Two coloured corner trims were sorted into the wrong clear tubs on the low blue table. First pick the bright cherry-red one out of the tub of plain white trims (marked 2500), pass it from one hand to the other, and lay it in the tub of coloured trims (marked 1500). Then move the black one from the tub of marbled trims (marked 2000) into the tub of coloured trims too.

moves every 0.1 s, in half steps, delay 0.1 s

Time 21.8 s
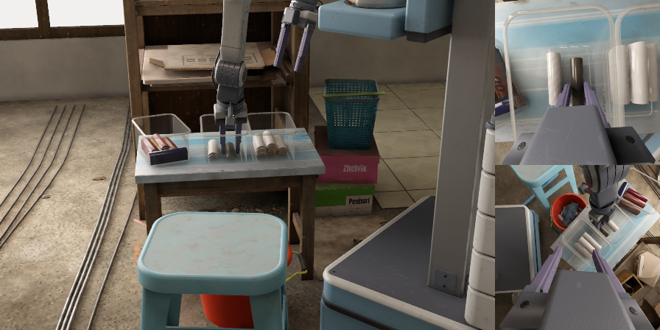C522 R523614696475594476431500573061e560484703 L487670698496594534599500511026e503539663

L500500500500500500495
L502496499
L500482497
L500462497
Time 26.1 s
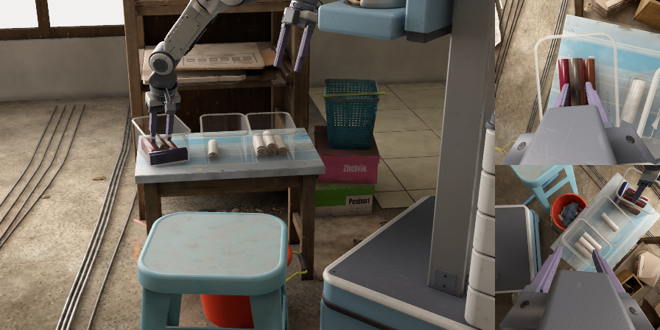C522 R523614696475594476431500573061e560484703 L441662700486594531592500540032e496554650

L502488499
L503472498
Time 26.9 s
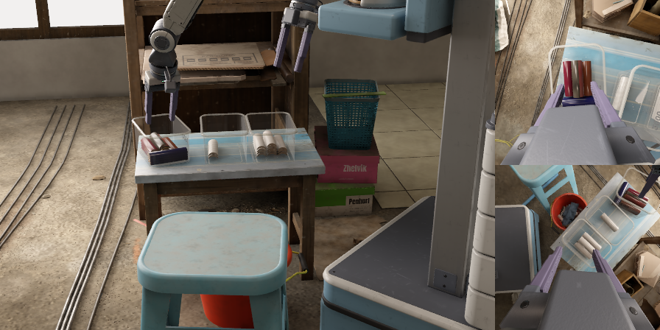C522 R523614696475594476431500573061e560484703 L441648698486594531592500540052e493532650

L511408477
L508438484
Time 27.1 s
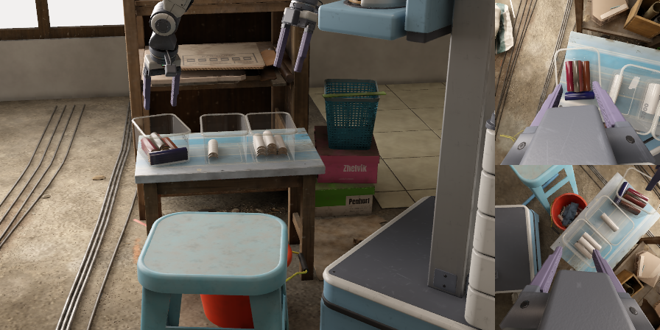C522 R523614696475594476431500573061e560484703 L442635696486594531592500540060e493521649

L506466491
hold
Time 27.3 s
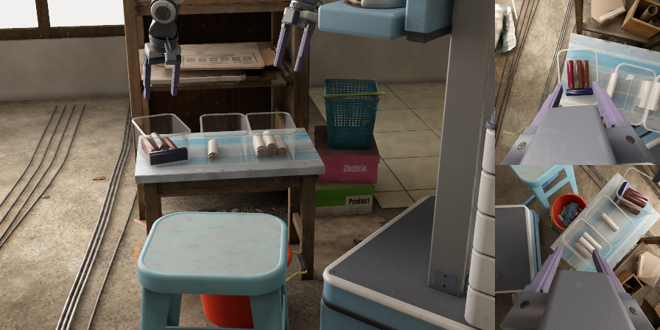C522 R523614696475594476431500573061e560484703 L443629694486594531592500540060e494514648

hold
hold
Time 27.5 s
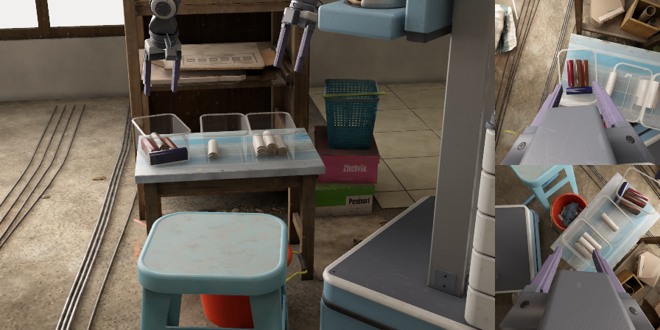C522 R523614696475594476431500573061e560484703 L443627694486594531592500540060e494513648

hold
hold
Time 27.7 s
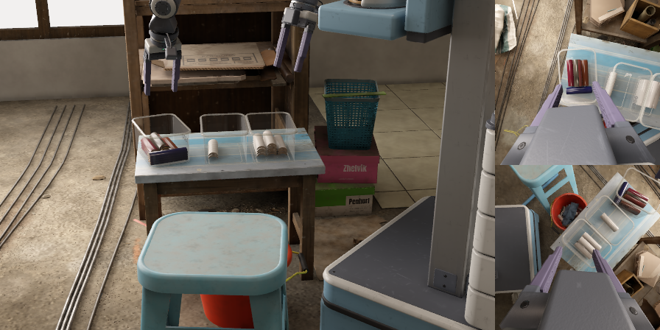C522 R523614696475594476431500573061e560484703 L444627694487594531592500540060e494512648

hold
hold
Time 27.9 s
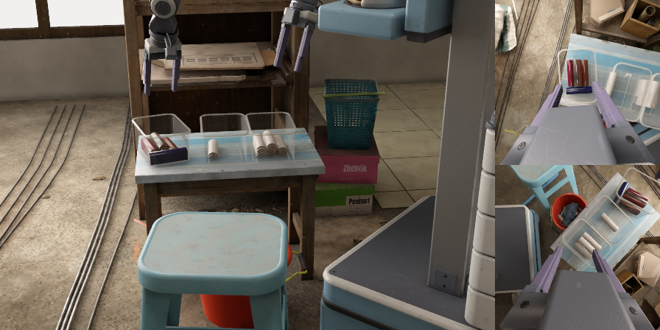C522 R523614696475594476431500573061e560484703 L444627694487594531592500540060e494512648

hold
hold
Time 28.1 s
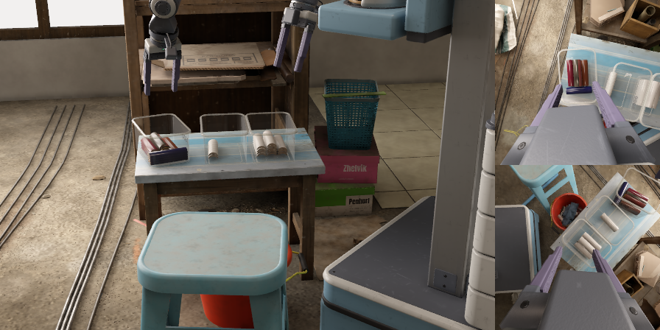C522 R523614696475594476431500573061e560484703 L444627694487594531592500540060e494512648

hold
hold
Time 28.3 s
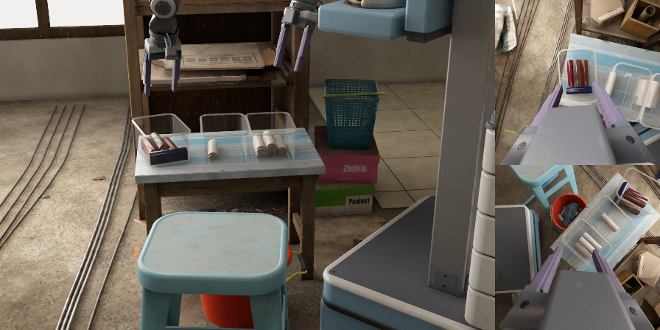C522 R523614696475594476431500573061e560484703 L444627694487594531592500540060e494512648

done
